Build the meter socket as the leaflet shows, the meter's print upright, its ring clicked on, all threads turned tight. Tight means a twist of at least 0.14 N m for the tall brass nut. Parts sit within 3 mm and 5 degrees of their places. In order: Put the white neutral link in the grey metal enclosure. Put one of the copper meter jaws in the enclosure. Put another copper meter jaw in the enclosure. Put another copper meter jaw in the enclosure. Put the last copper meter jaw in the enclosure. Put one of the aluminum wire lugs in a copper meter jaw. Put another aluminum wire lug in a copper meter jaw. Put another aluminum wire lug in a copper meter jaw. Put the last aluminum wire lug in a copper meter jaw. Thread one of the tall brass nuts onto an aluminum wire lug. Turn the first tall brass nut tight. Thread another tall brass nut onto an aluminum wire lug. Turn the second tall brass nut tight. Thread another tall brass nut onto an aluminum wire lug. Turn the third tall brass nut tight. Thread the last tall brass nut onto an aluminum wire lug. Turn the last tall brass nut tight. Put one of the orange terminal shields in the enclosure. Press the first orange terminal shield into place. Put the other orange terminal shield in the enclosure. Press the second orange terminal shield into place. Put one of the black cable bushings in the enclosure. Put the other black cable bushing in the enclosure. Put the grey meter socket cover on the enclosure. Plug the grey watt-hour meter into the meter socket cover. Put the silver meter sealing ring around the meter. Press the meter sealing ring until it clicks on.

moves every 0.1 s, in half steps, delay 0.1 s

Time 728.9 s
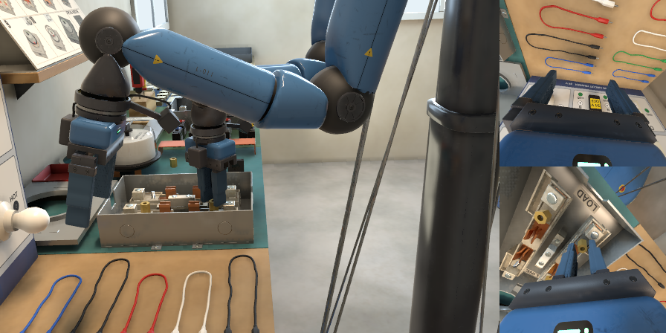C520 R480607480500600500578500437025e544545529 L444575406476597495502495400094e533543424

R500498500500392500500
R500498500500392500500
R500500500500392500500
R500500500500392500500
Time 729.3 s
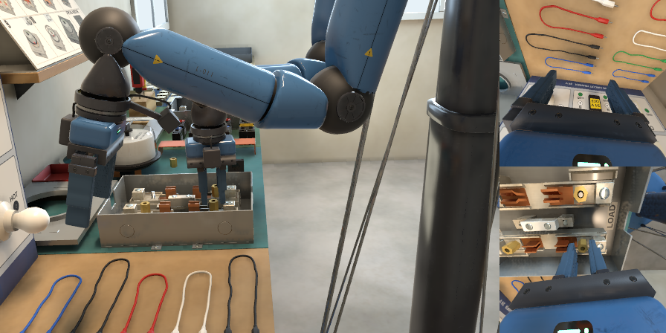C520 R480607480500600500597500525025e544545529 L444575406476597495502495400094e533543424

R500500500500392500500
R500500500501394502500
R500500500501400502500
R502498499500414500500
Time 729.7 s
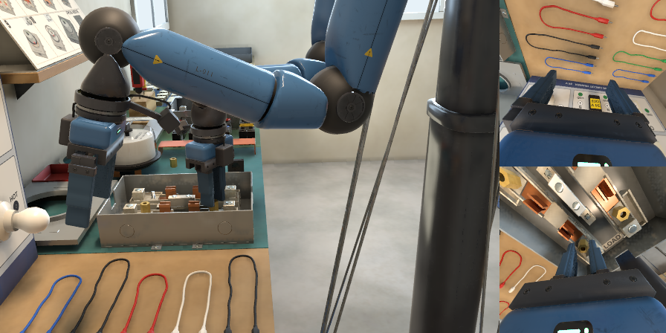C520 R480607480500600500548500588025e544545529 L444575406476597495502495400094e533543424

R500498500500450500500
R500500500500484500500
hold
R500500500500500500475
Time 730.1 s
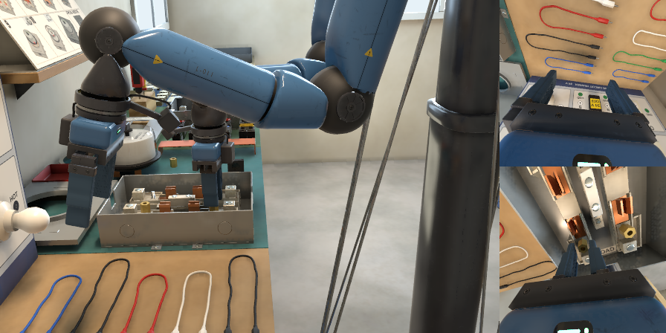C520 R480607480500600500518500598025e544545529 L444575406476597495502495400094e533543424

hold
hold
hold
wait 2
R500498500500506500500
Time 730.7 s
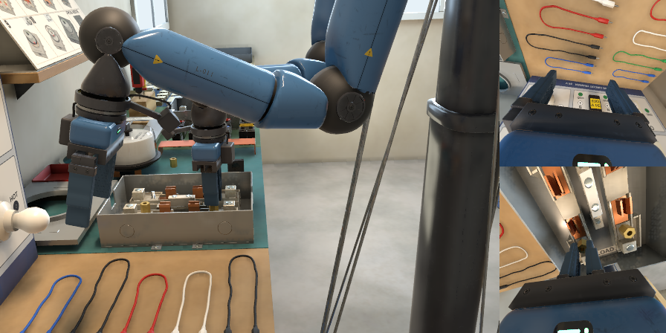C520 R480607480500600500518500598016e544545529 L444575406476597495502495400094e533543424

R500498500500536500500
R500498500500568500500
R502498499500590500500
R502498499500602500500
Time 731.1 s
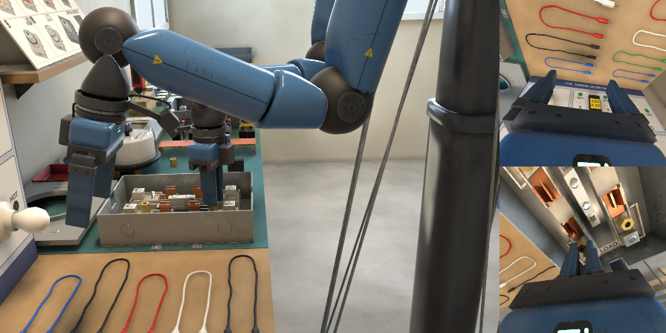C520 R480607480500600500544500590016e544545529 L444575406476597495502495400094e533543424

R502498499500608500500
R502498499500608500500
R500498500500608500500
R500498500500608500500
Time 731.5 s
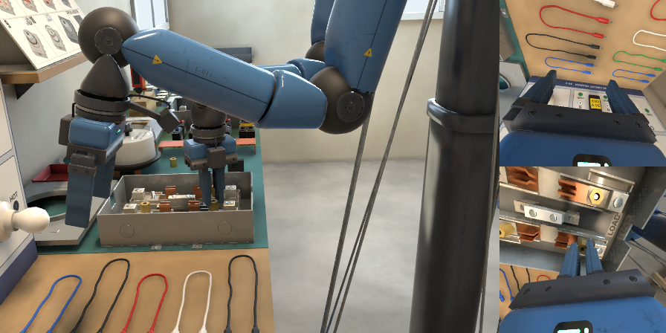C520 R480607480500600500595500531016e544545529 L444575406476597495502495400094e532543424

R500498500500608500500
R502498499500608500500
R502498499500608500500
R502498499500608500500
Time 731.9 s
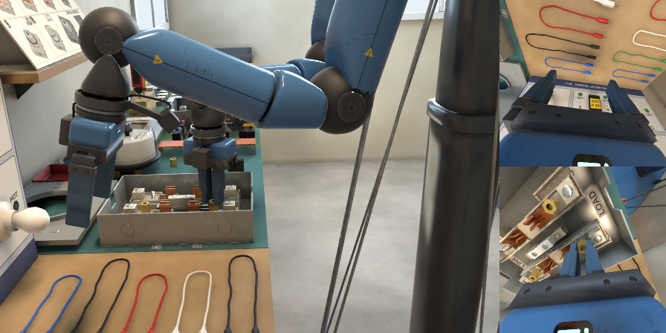C520 R480607480500600500587500450016e544545528 L444575406476597495502495400094e533543424

R502498499500608500500
R500498500500608500500
R500498500500608500500
R500498500500608500500
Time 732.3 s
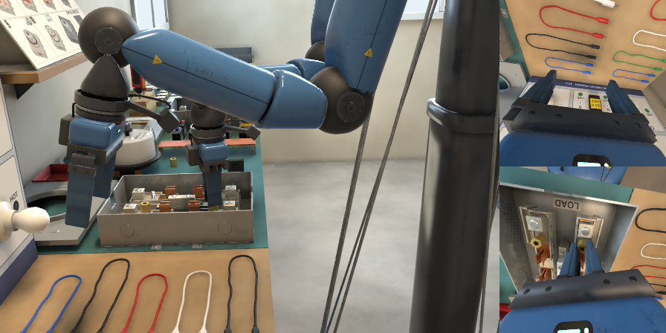C520 R480607480500600500522500402016e544545528 L444575406476597495502495400094e532543424

R500498500500608500500
R502498499500608500500
R502498499500608500500
R502498499500608500500
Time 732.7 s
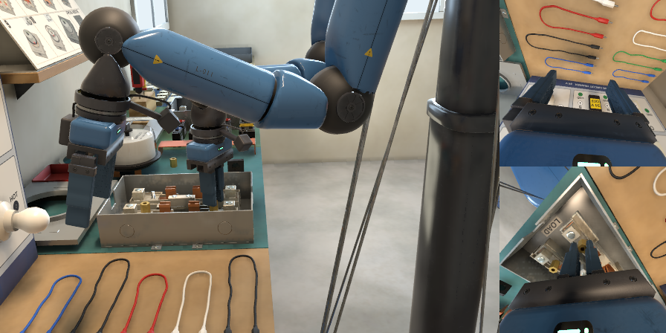C520 R480607480500600500443500418016e544545529 L444575406476597495502495400094e533543424

R500498500500608500500
R500498500500606500500
R500496500500598500500
R500496500500584500500
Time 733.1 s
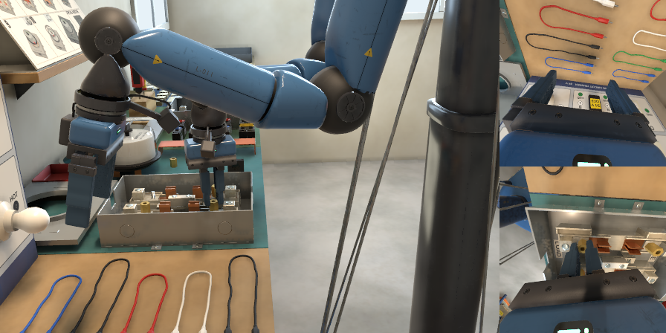C520 R480607480500600500401500486016e544545529 L444575406476597495502495400094e533543424

R500496500500552500500
hold
hold
hold
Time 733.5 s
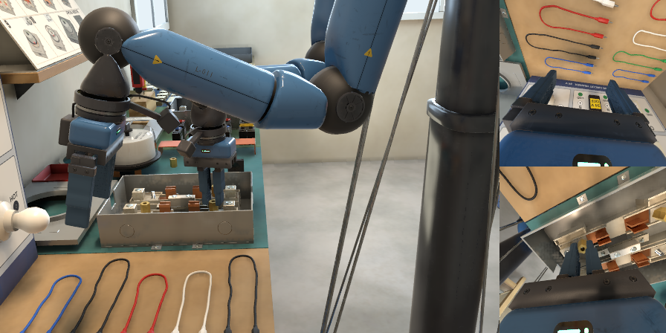C520 R480607480500600500403500523016e544545529 L444575406476597495502495400094e533543424

hold
hold
R500494500
hold
hold
R500494500500504500510
R500494500500504500509
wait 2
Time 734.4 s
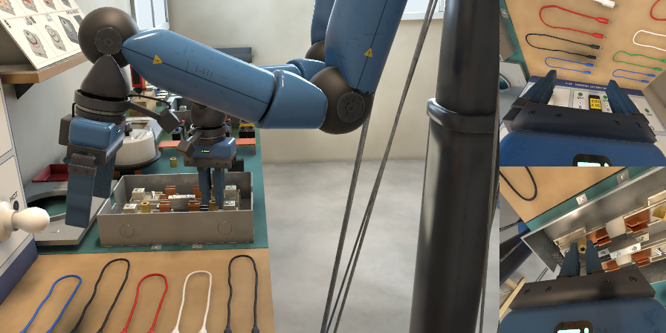C520 R480607480500600500403500524017e544545529 L444575406476597495502495400094e532543424

hold
hold
hold
hold
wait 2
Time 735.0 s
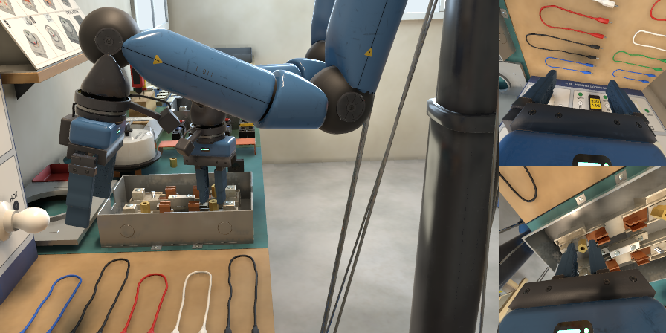C520 R480607480500600500403500525025e544545528 L444575406476597495502495400094e533543424

R503502501
hold
hold
hold
R500490500500494500500
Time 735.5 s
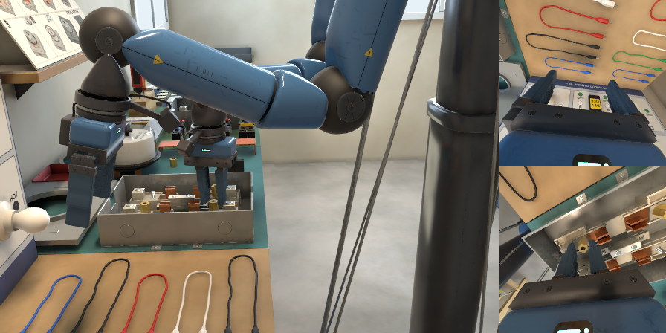C520 R481607480500600500403500525025e544545529 L444575406476597495502495400094e533543424

R498478501499484503500
R495472509497468503500
R491474521496454501507
R482478542497442503500
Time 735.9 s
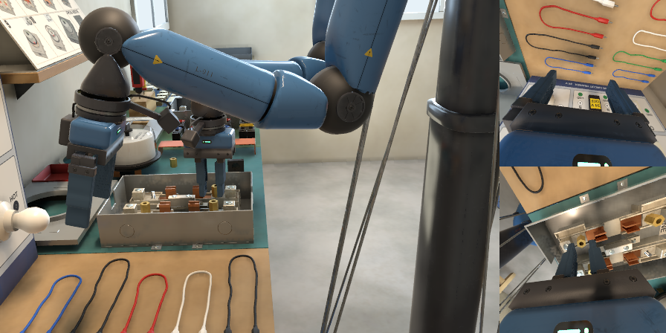C520 R480602481499600498400499507025e545546529 L444575406476597495502495400094e533543424

R473484562498436505500
R466494581498434505500
R461498589496432506500
R460502594496432506500
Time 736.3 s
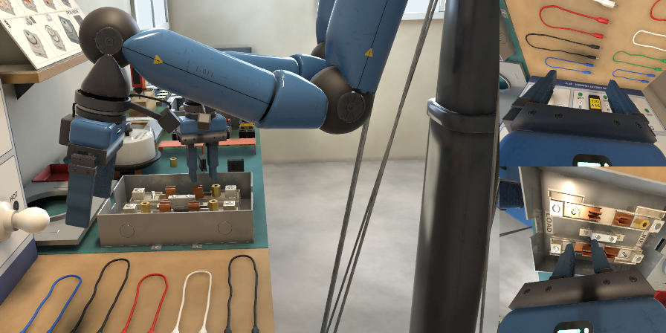C520 R474600494497600495406496466032e547546533 L444575406476597495502495400094e533543424

R461502596499432507500
R464504597499432509500
R464504597500434511500
R464504597500434511500
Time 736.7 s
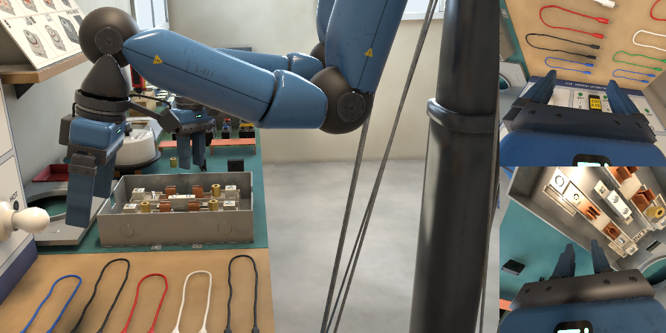C520 R465600518495599490441489420032e547546536 L444575406476597495502495400094e533543424

R465506596500432511500
R465508596500432511500
R467508593501432513500
R468508593501432513500
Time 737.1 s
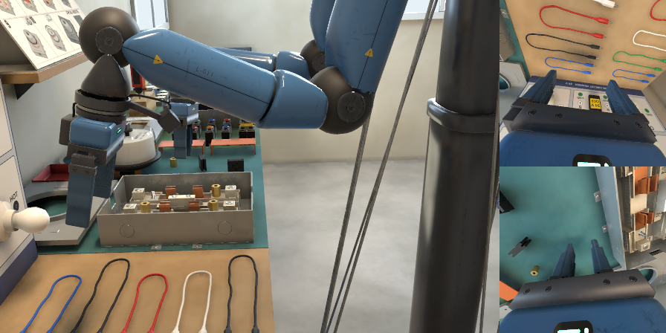C520 R457602539493599485489485402032e542545538 L444575406476597495502495400094e533543424

R472510591501432513500
R471510589502432514500
R474510586502432516500
R477512581504434516500
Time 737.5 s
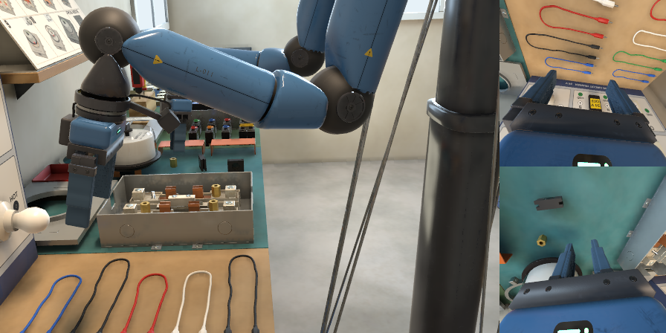C520 R451604559491598481541486410032e533543544 L444575406476597495502495400094e533543424

R479514575504436516500
R481514564502440516500
R485514549502446514500
R491512532503458512500
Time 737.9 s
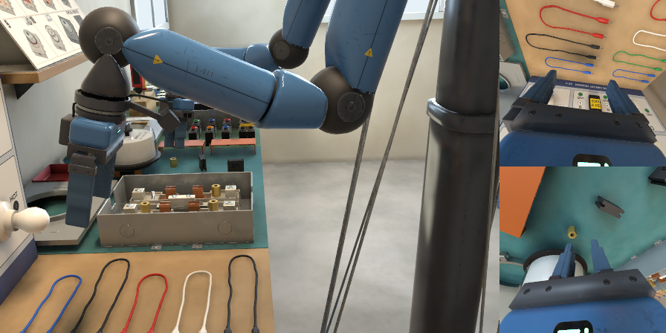C520 R446607575489597478579495439032e525540552 L444575406476597495502495400094e533543424

R496510517504470509500
R500508506501484504500
R500504500
R499502498
